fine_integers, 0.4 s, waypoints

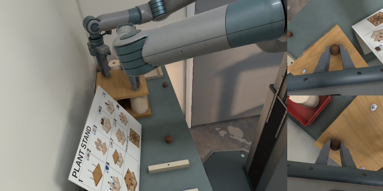R 717 -272 178, 0 0 -100, -70 72 0, 29. L 550 -146 177, 0 0 -100, 38 92 0, 29. Base. Camera 434 669 768, 8 -77 -63, -99 -1 -12
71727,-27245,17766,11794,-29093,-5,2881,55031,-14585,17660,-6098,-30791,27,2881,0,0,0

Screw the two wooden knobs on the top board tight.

71791,-27234,17704,19813,-24347,-19,4381,55069,-14595,17664,3197,-31220,16,4381,4,-7,-2
